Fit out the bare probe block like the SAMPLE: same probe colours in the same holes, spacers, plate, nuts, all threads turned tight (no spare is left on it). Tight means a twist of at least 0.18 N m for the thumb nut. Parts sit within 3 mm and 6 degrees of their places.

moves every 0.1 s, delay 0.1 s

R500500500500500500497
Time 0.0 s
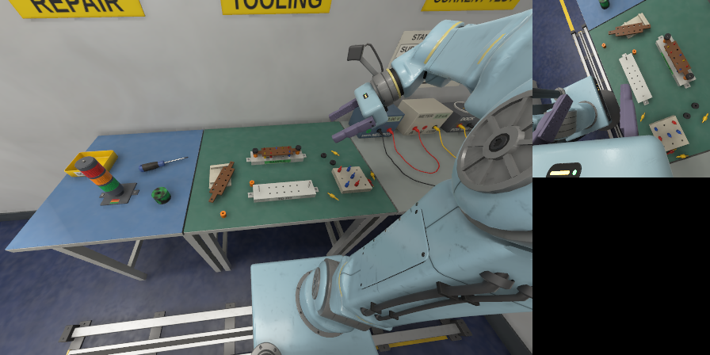C549 R541559348426567510514501599072e548515269

R504506501500503500500
R512514503500508499491
R520523506500514498500
R527532508499518498485
R531537509499521498500
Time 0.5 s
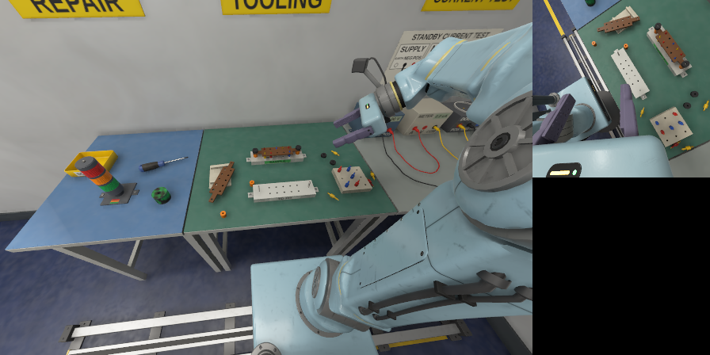C549 R549568351431568523532501595058e548515269

R533540509499523498493
R534540508499524497500
R535541509499524497493
R534541509499523498500
R534541509498523498493
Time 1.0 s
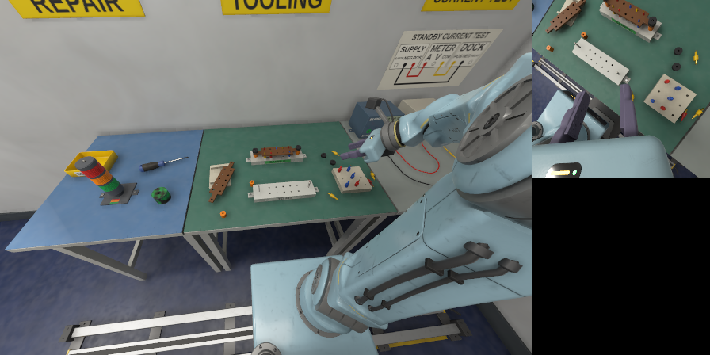C549 R565588355447571546566501575044e549515272

R535541509498524498500
R535541509498524498493
R534541508498524498500
R534541508498524499495
R531538508498522499500
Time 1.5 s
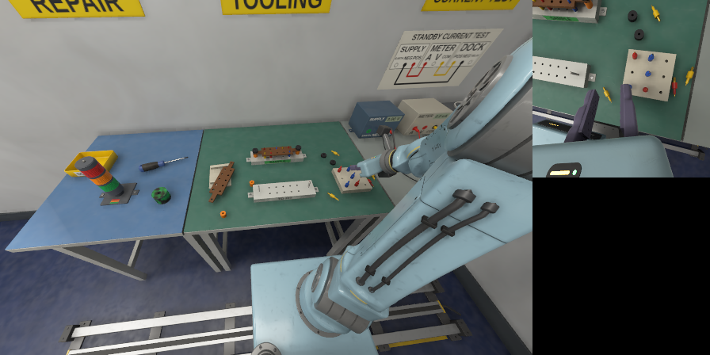C549 R584611360474575561592501539030e556517283

R527532507498518499500
R520525505499514499500
R514518504499510499500
R508510502499506499500
R503503501500503500497
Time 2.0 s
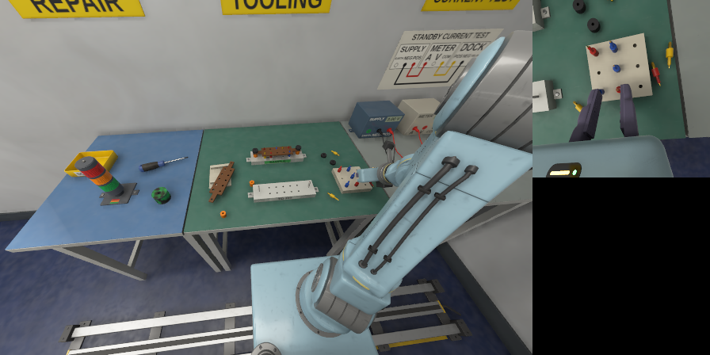C549 R595625363492577563599500512027e563520296

R500500500
hold
hold
hold
R501500490
R503500479
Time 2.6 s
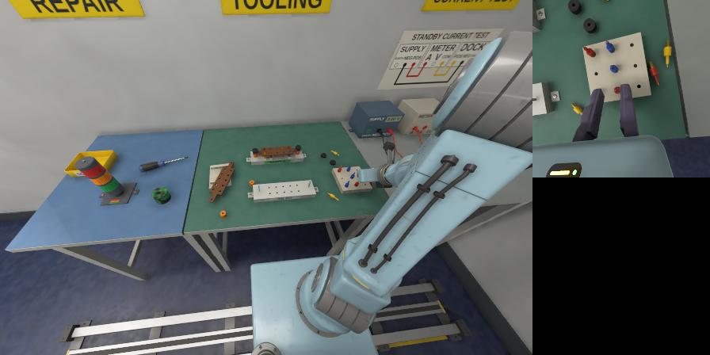C549 R596625362493577564599500511024e564520297

R503499476
R502500480
R501500489
hold
hold
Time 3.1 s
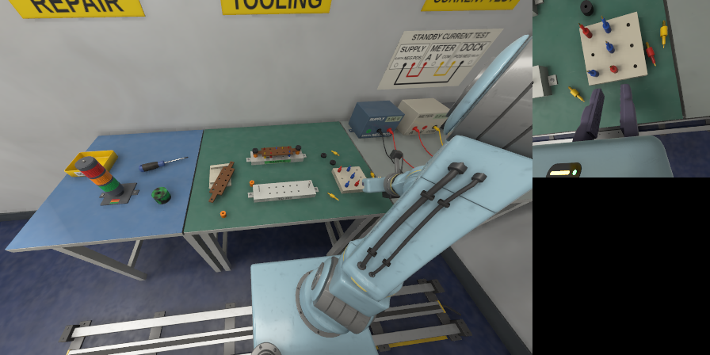C549 R597625353493577564599500511024e563519292

hold
R497511508
R494523515
R494527519
R495524518
R497520516
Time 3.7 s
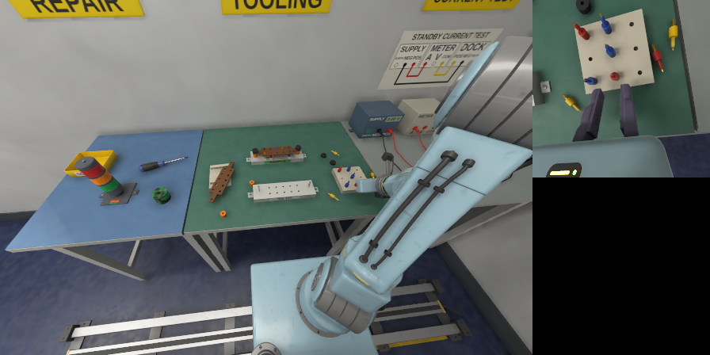C549 R595633358493577564599500511024e567522301

R498514511500500499485
R498507506
hold
R499500500
hold
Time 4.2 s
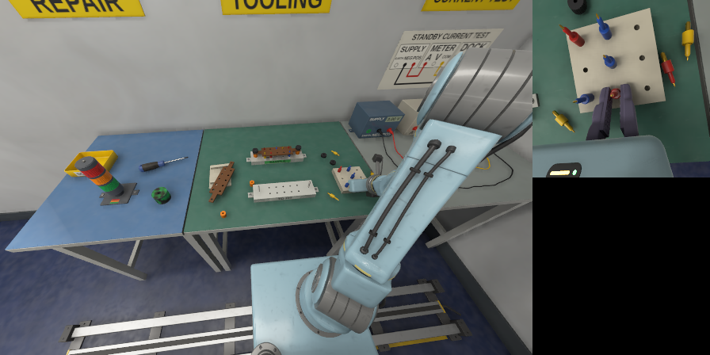C549 R594639363493577564599499511012e569526309

hold
hold
R500485500
R498469500500499501500
R490459499500494500490
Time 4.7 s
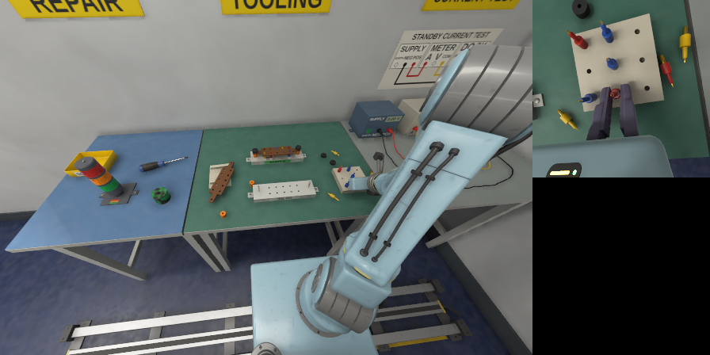C549 R593635363493577564599500511012e568525307

R479461499500489500500
R462474499500481500500
R449490499500474500500
R444499499500471500500
R441500498500470500500
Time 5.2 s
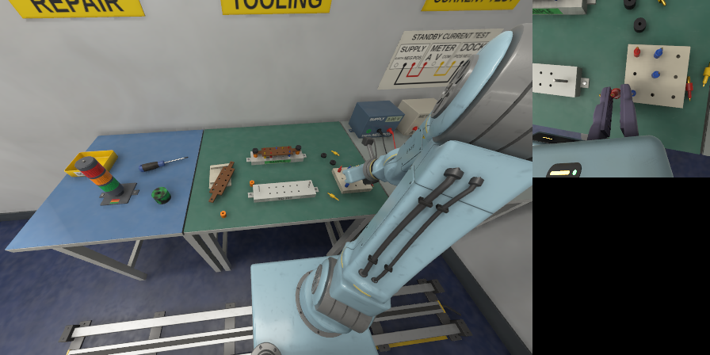C549 R572621362470577557588499547012e558518292

R441500498500470501500
R441501498500471501500
R442501498500471500500
R442500497500471500500
R444500497500472500500
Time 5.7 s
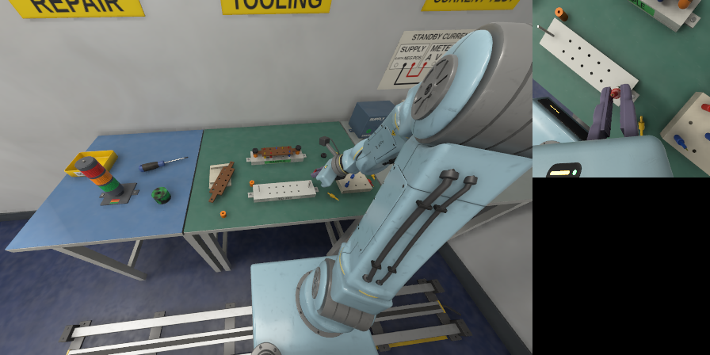C549 R544621361447577536555499584012e555518294

R445500497500472501500
R444501497500472501500
R446501497500473500500
R448504497500473500500
R455509497500477500500
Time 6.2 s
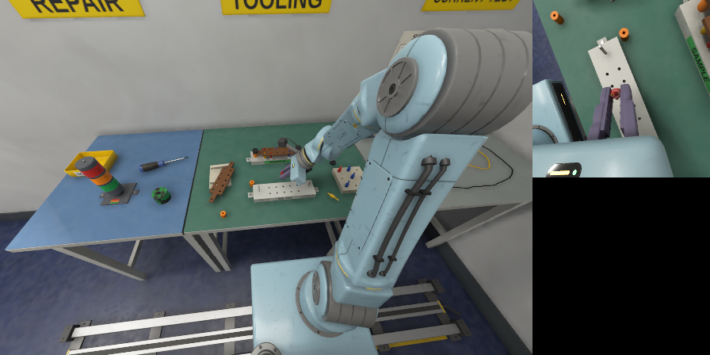C549 R514622359436577504506500600012e549521302

R472517498500486500500e498511526
R489522499500495500500e503510523
R500515500e502506513
R500505500500500500500
R501500500
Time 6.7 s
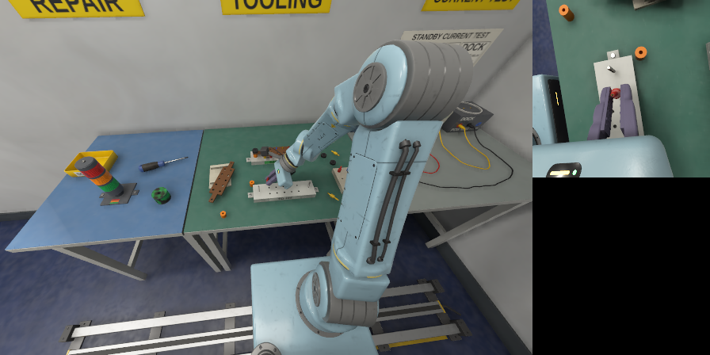C549 R504630358436577492488500599012e547525314

hold
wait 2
R500501501
R501503501
R501505502
R502505502
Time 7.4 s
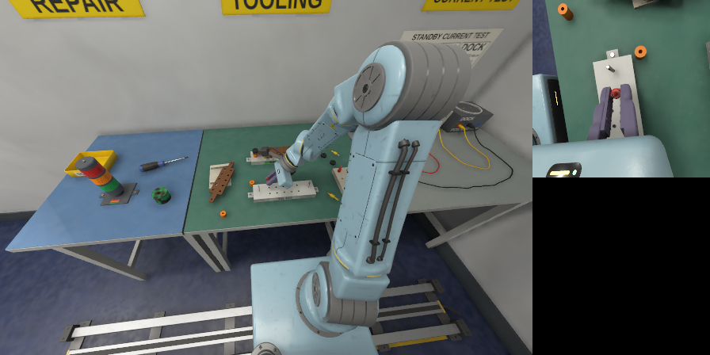C549 R504630359436577492488500599012e547526315

R502505502
R501505502500500501500
R501505502
R501505501
R500505500
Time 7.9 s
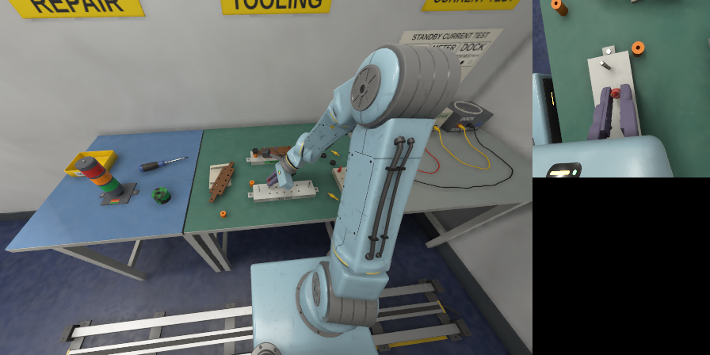C549 R505633360436576492488500599012e548527318

R500506500
R500506500
R500506500
R500506500
R500506500
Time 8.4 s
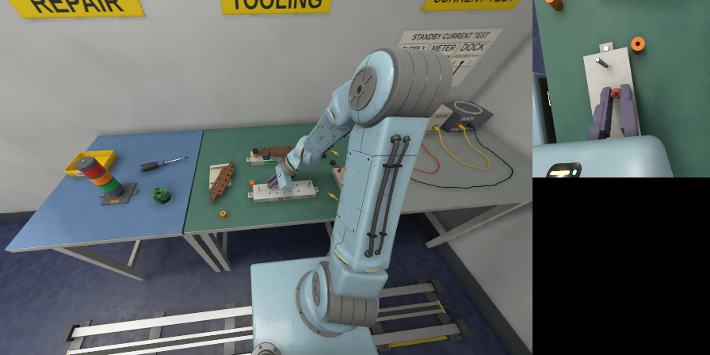C549 R505636360436576492488500599012e549529320

R500505500
R500505500
R500504500
hold
hold
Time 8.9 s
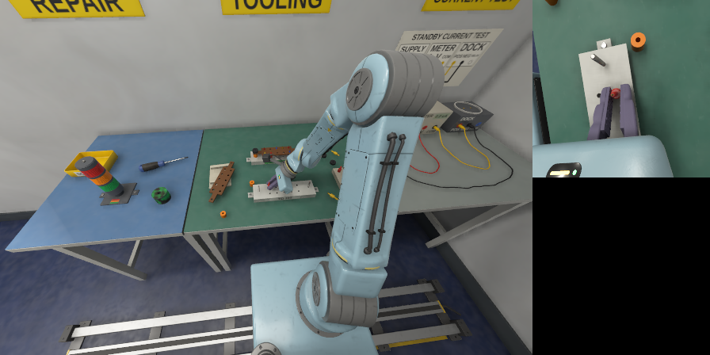C549 R505639360436576492488500599012e549530323

R500500500500500500510
R500500500500500500504
hold
R500499500
R500497501
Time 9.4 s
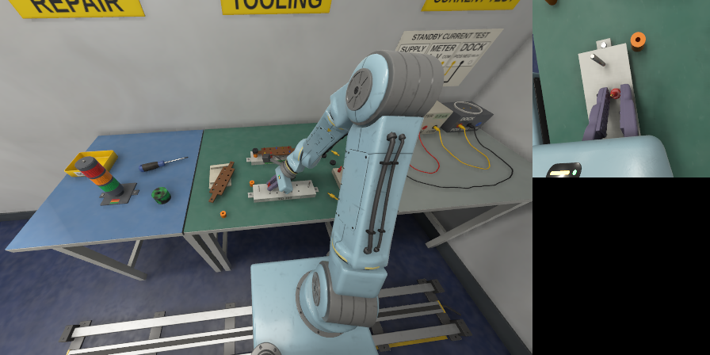C549 R505639360436576492488500599016e549530323

R500487501
R500475500
R500469500
R500472500
R500483500
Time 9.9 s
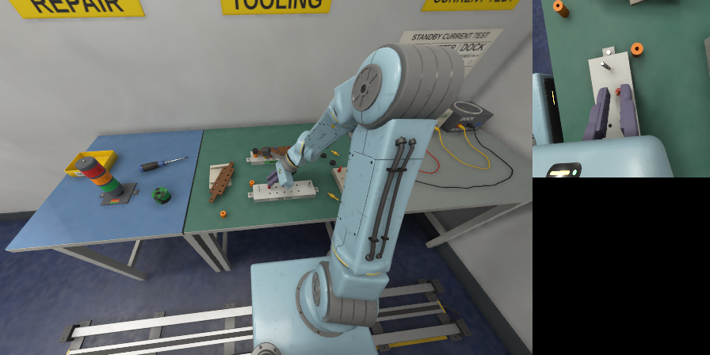C549 R505628360436576492488500599016e548525313

hold
hold
R500500500
hold
B500493500
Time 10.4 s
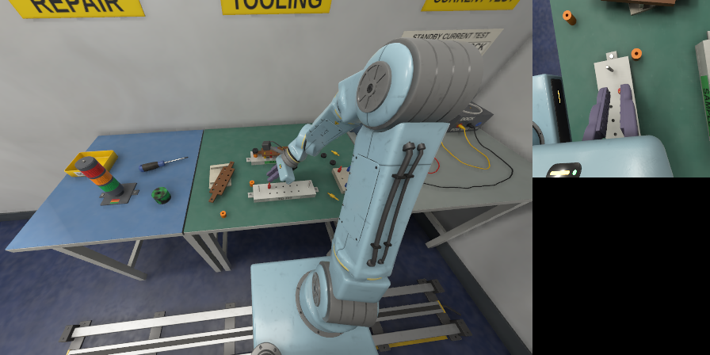C549 R505625360436576492488500599016e548524312

B500480500
B500465500
B500453500
B501448500
B501449500
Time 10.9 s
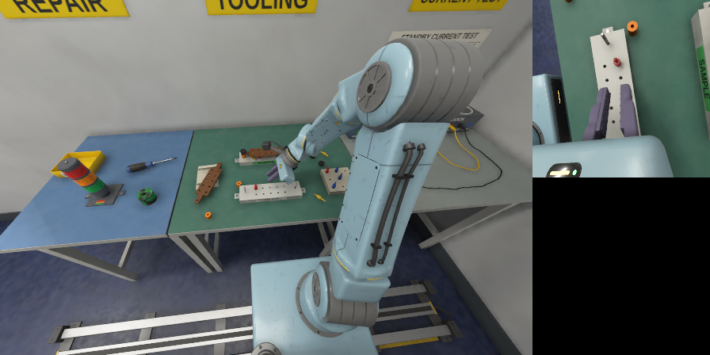C549 R505625360436576492488500599016e548524312

B500455500
B500465501
B500482501
hold
hold
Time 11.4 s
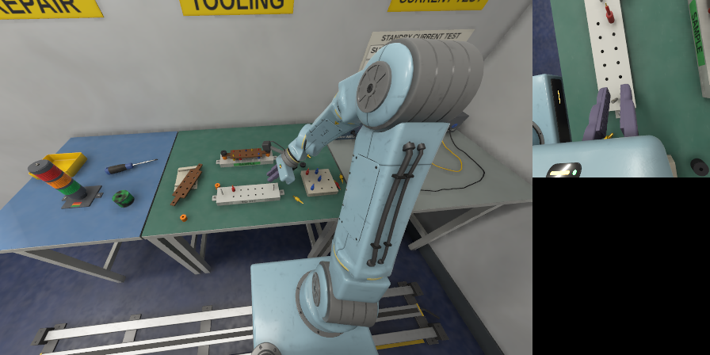C549 R505625360436576492488500599016e547524312

hold
hold
hold
R509500503500496500500
R519501506500492501503
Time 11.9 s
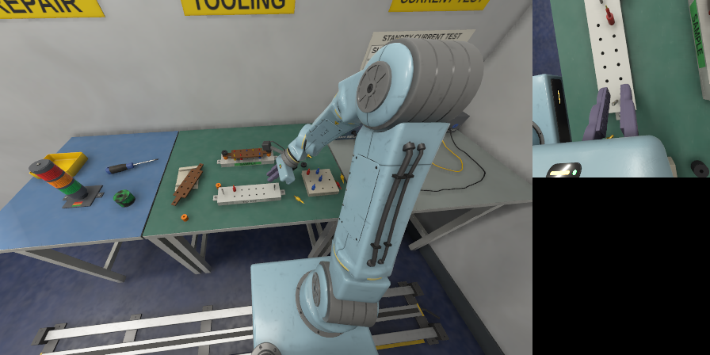C549 R506625361436576491485500599016e548525313

R529501510500489502503
R534501511499486502500
R538502513499484501500
R540502513499483501500
R541501513500483502500
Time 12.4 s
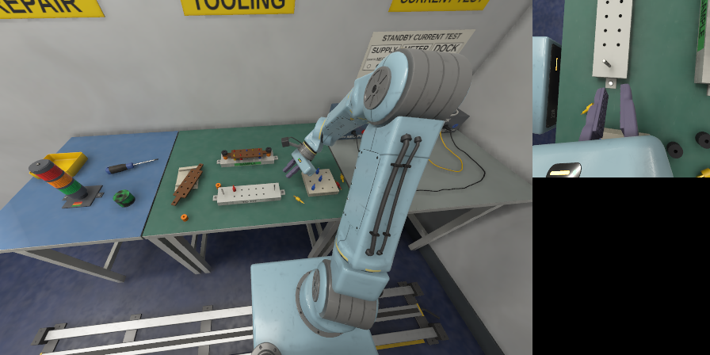C549 R523626366438574475463500593019e555529320

R541502513499483502503
R541502513499483502500
R540502513499484501500
R540501513499484501500
R539502513499484501503
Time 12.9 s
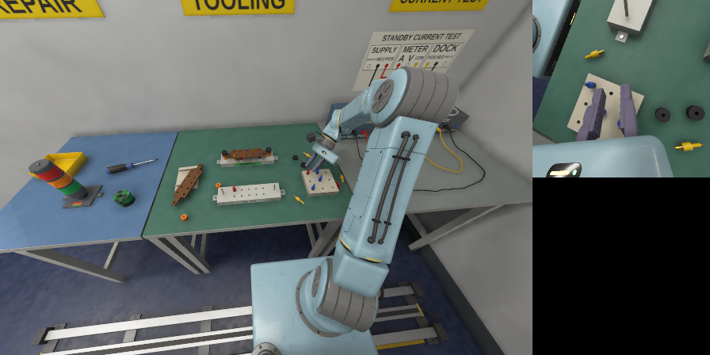C549 R545626373447572455436500577022e566539331

R535502511499485501500
R529501509499487501500
R522501507499491501500
R515501504499494500500
hold
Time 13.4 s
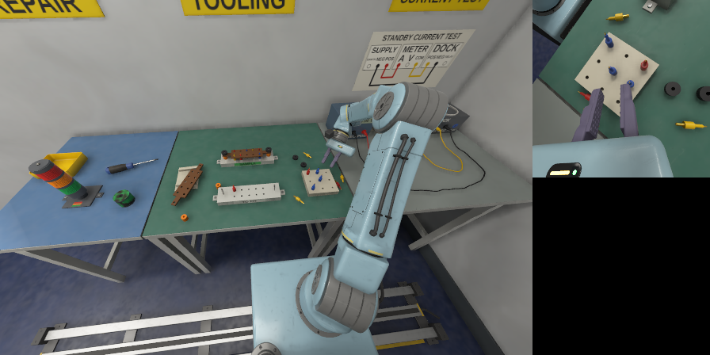C549 R561627379457570442420500560025e574548339

R501500501
R500500500
hold
R500500500500501500500
R500500500502506499500
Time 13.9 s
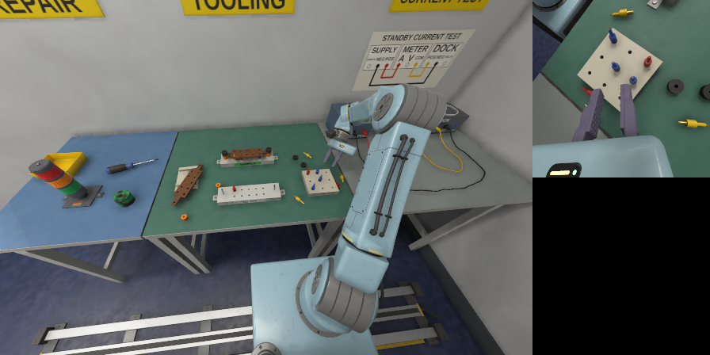C549 R562627379458570442419500559025e575549340

R500500501505511497500
R500499501506517494500
R500500501507522492500
R500500501508526490500
R501499501507529488500
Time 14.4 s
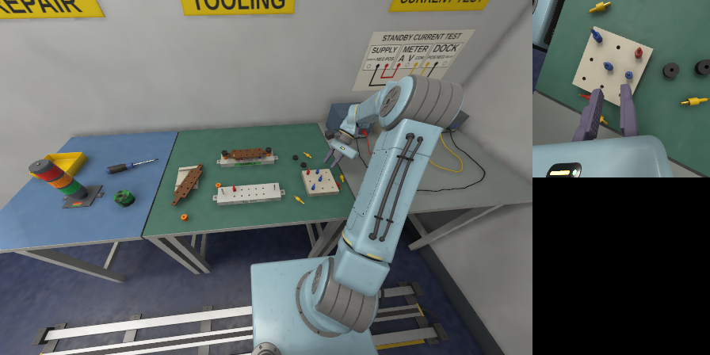C549 R562627379451579463439500579025e573543334

R501499501506531487500
R501500501505531486500
R502500501503530485500
R502499501501530485500
R502499500500530485500
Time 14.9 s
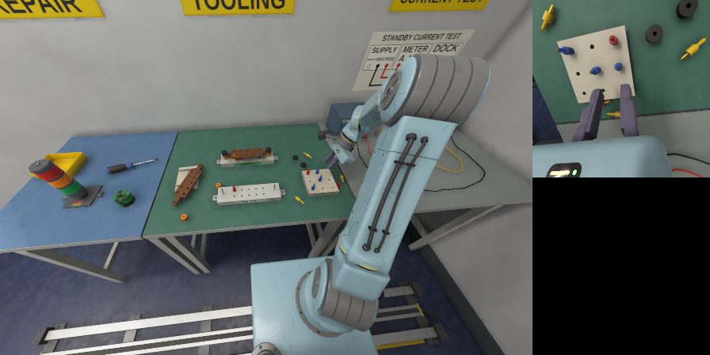C549 R563627380463593496492501600025e563531321

R502500499498531485500
R502500499496531486500
R501500499495531486500
R501499498493530487500
R502499497492530488500e480502504
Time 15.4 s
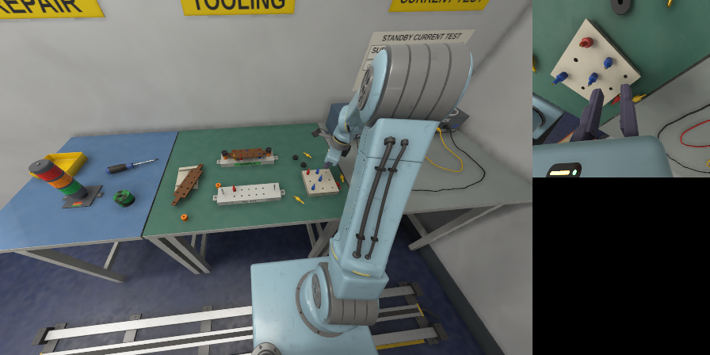C549 R564627380490599505548500588025e550526315

R502500497490531489500
R501500497489531489500
R500500498487531491500
R500499497487531493500
R500500497486530494500
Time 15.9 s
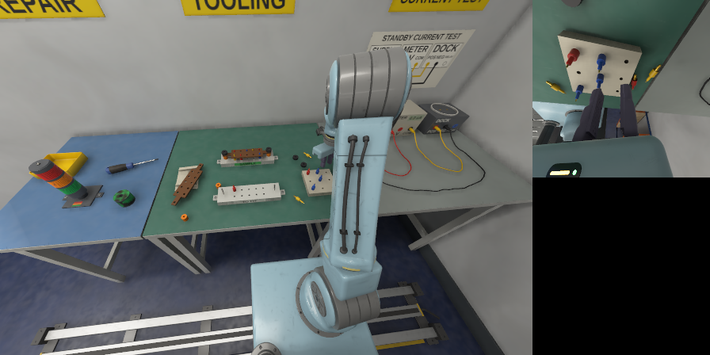C549 R564626378507599485588501547025e538529321

R499499496486531496500
R499500497486530498500
R499499496485530499500
R499500497486528501500
R499499498487526502500
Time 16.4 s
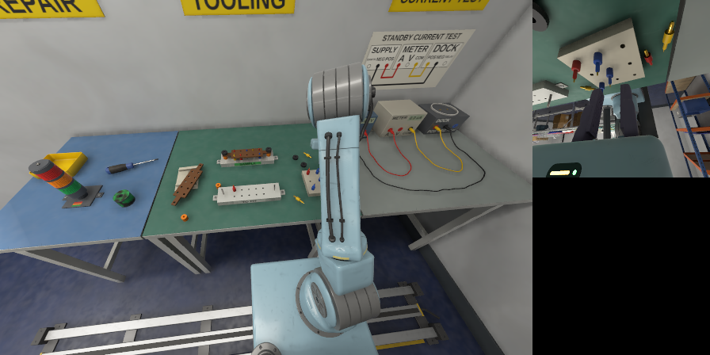C549 R564625376496590457600500492025e535538333

R499499498490520502500
R499500498493514502500
R499500499495511502500
R499500500496508502500
R499500499498505501500
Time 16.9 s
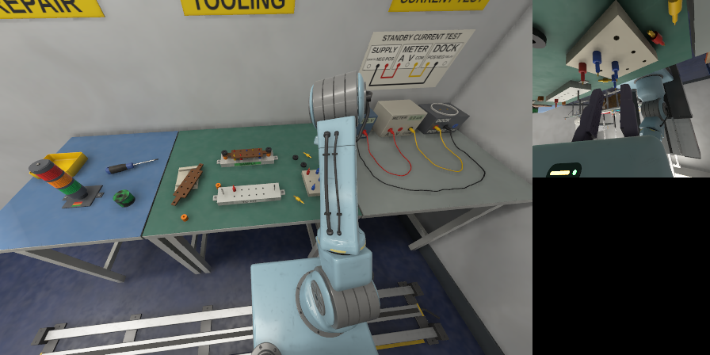C549 R563625375478583448592500461025e538544340

R500500499
hold
hold
R497500510500492500500
R493501521500483500500
R488503531500476500500
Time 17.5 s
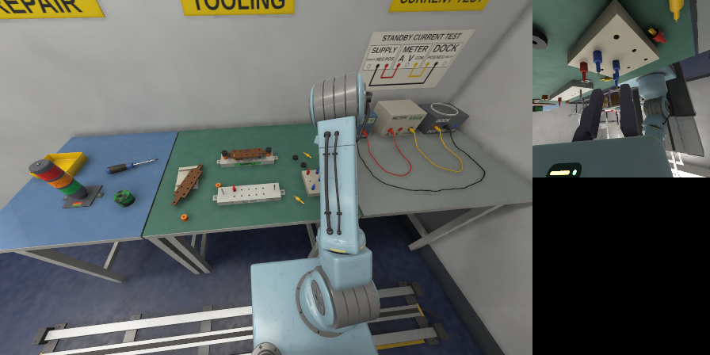C549 R563625377479582447593500462025e538545341

R487502537500471500500
R485502541500469500500
R485502541501468500500
R484503542501467500500
R485503541500468500500
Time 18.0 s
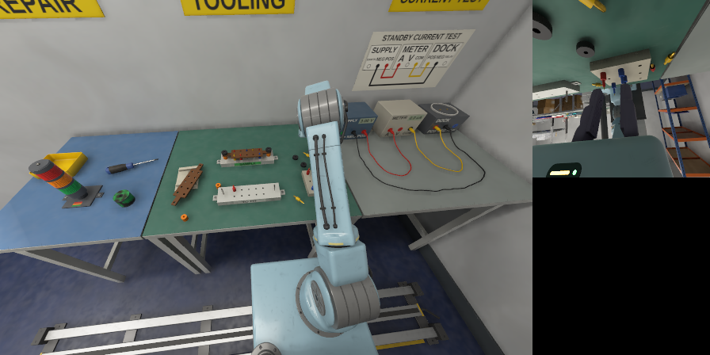C549 R556626397509582444599500515025e533557351

R486503539500470500500
R488502533500474500500
R490501525500480500500
R493501518501487500500
R497500509501493500500
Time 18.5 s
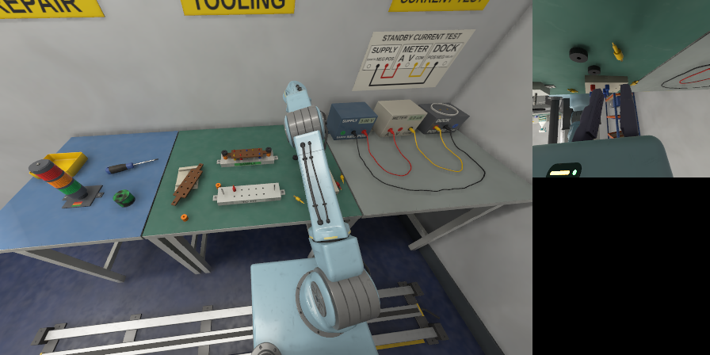C549 R548627416535582455578501562025e528572359

R500501503
hold
R500500500
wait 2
R505513494
R510525488
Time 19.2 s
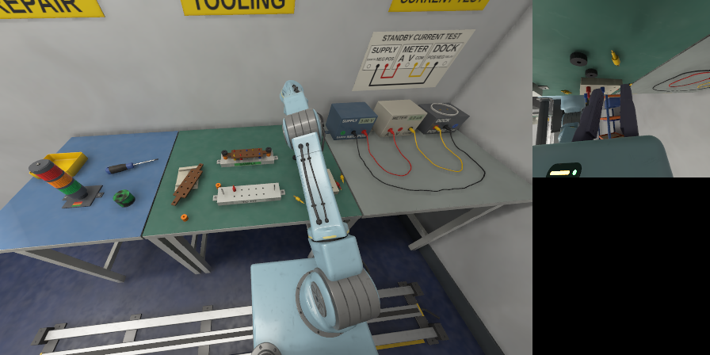C549 R548628418538582458574500567025e527572359

R511530486e505491497
R510529487500501500500
R509524490
R506517493500500500484
R503509495
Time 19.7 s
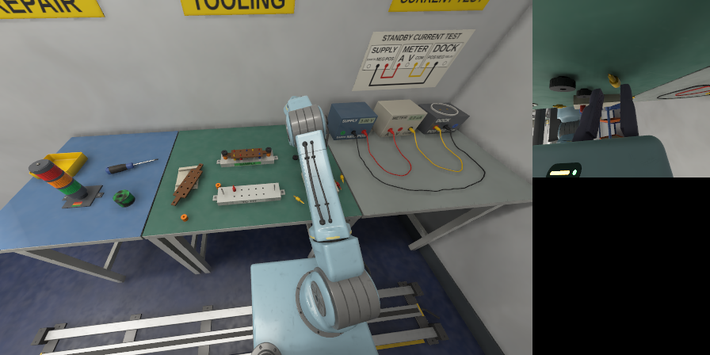C549 R553642412538582457575500566025e529570358

R500503497
hold
hold
hold
R500485500500500500490
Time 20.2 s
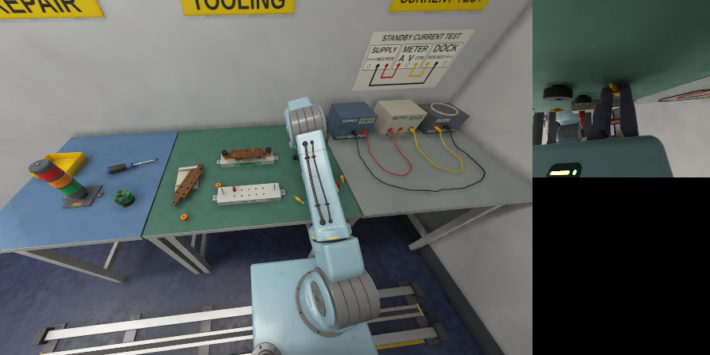C549 R553644411538582457575500566012e529570358

R500470500
R500459500
R500457500
R500463500
R500472500
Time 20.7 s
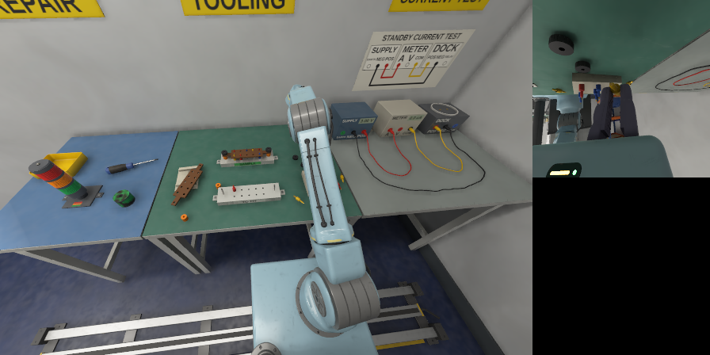C549 R553626411538582457575500566012e529563354

R501486500
R500495500
R500500500
hold
B500501500
B500505500
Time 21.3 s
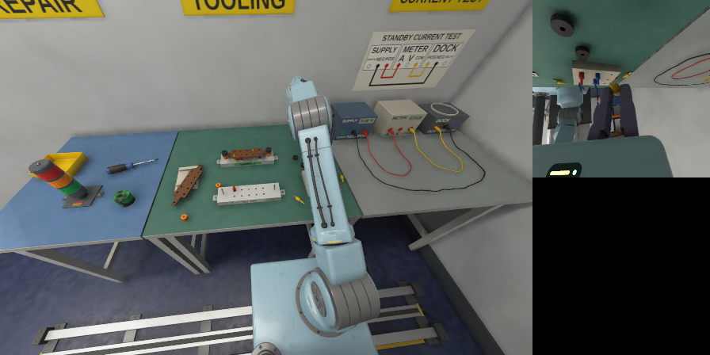C549 R553621411538582457575500566012e529561353

B500513500
B500523500
B500533500
B500541500
B500548500
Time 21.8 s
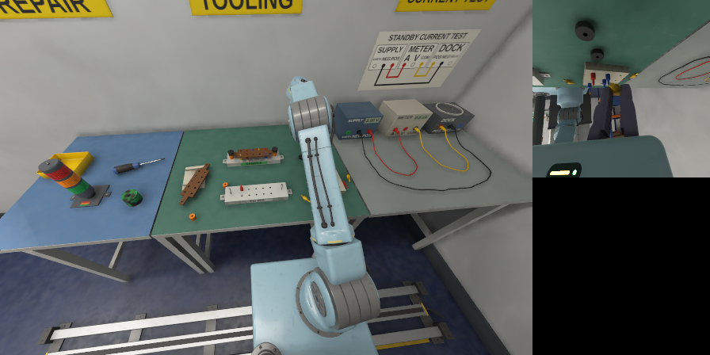C549 R553621411538582457575500566012e529561353

B499555500
B499559500
B500562500
B500566500
B500567500
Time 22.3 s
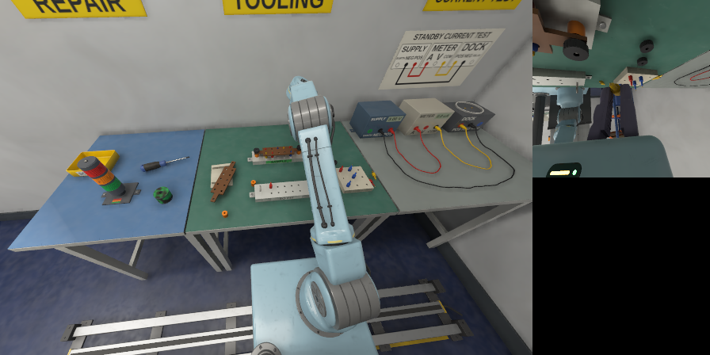C549 R553621410538582457575500566012e529561353

B500566500
B500564500
R500500500 B500560500
B500556499
B499550499
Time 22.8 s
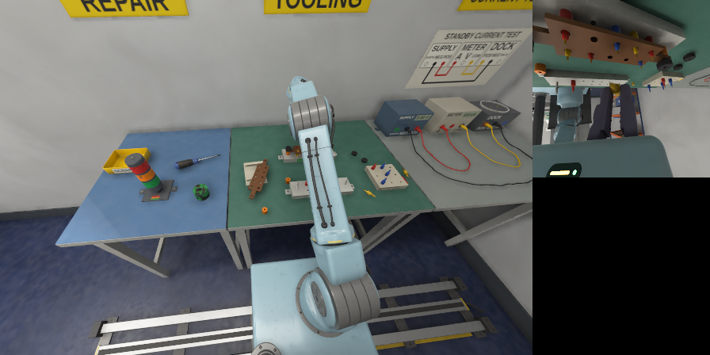C549 R553621411538582457575500566012e529561353

B499543500
B500534501
B500525500
B500516500
hold
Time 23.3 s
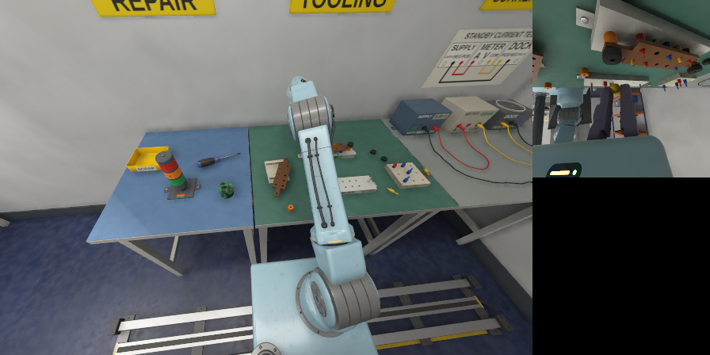C549 R553621411538582457575500566012e529561353

hold
hold
hold
hold
hold
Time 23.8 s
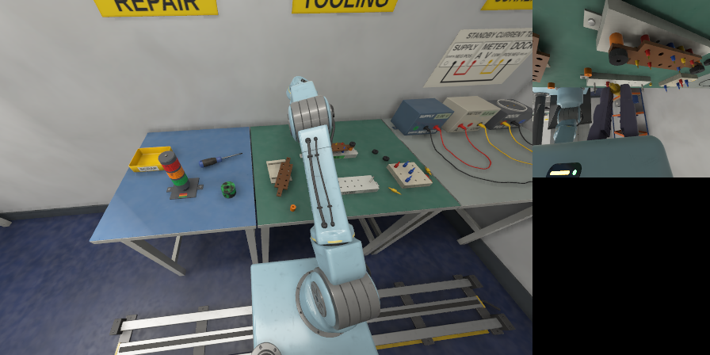C549 R553621411538582457575500566012e529561353

R503500492505499505500
R507500483512498510500
R509498476516498514500
R508500474517497516500
R509500472519497517500
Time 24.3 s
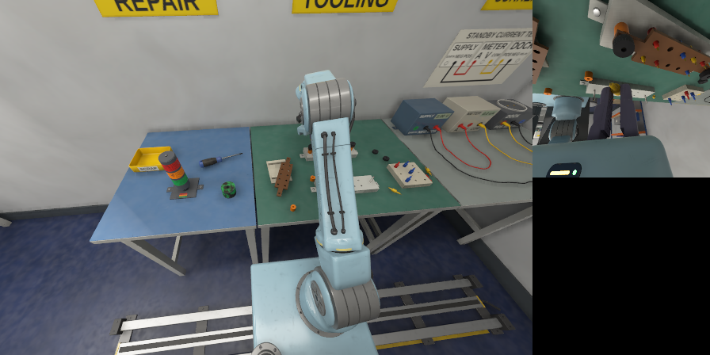C549 R556621403525593473573500568012e534548343

R510500470520497519500
R511499468521497521500
R511499468521496521500
R510499469520496521500
R510499472518497519500
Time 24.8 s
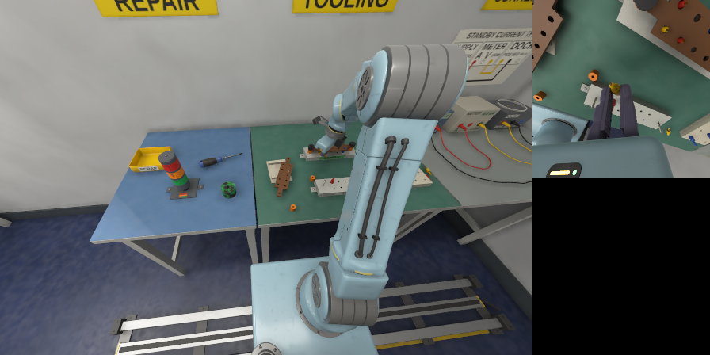C549 R562621386488599511568500573012e550527317

R510499474516498518500
R509499475515497517500
R509500475515497517500
R508499476515497517500
R509501476515497517500
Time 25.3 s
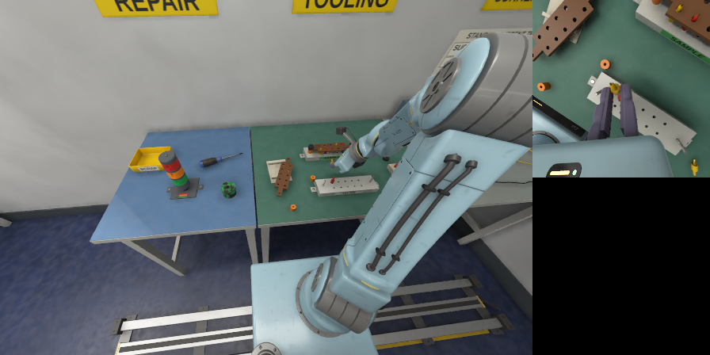C549 R567621371457582537565501576012e563522301

R510505474516497518500
R510511475515497518500
R506517484510498511500
R502521495504499504500
R499515500
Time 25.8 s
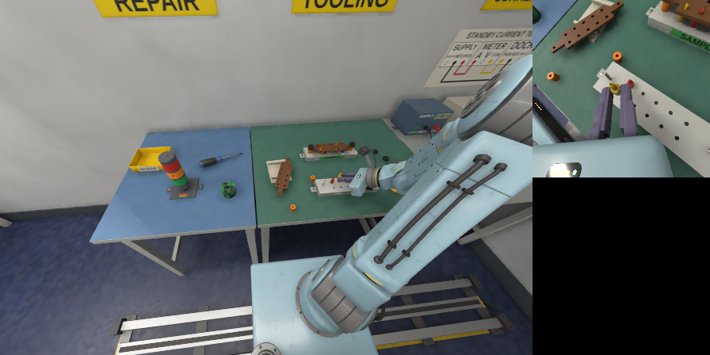C549 R571626360436557551562500579012e578526301

hold
hold
hold
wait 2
R500502500
R500504499
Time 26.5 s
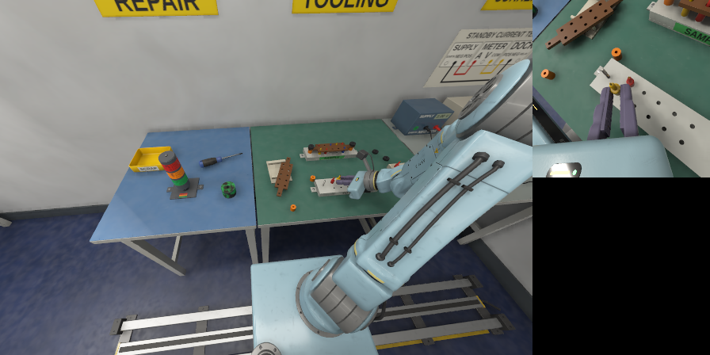C549 R571629360435557550562500579012e581528304

R500505499
R500505499
R500506500
R500506500
R500506499
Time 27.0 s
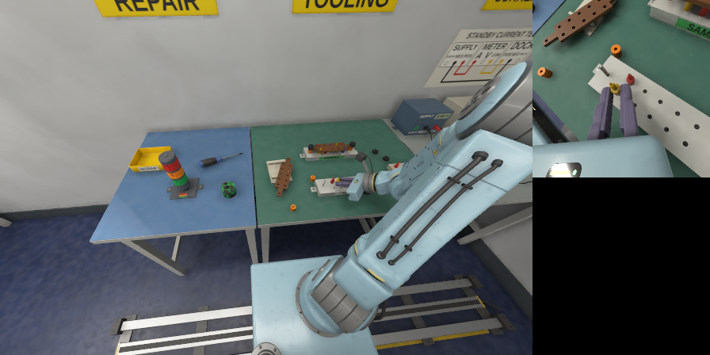C549 R571632360435557550562500579012e583529306

R500506499
R500506500e507503501
R500506500
R500505499
R499505500
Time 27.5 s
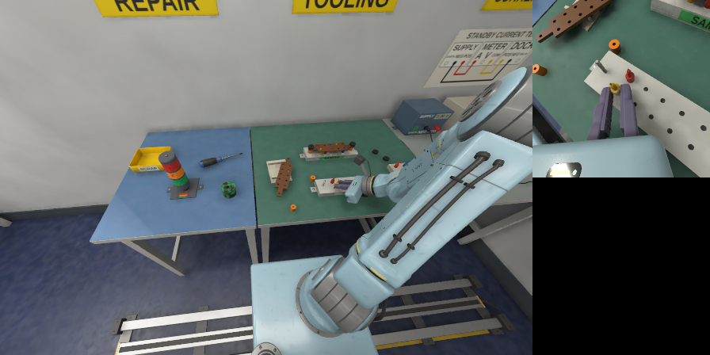C549 R571635360435557550562500579012e586531307

R500506500
R500506500
R500506500
R500505500
R500503500
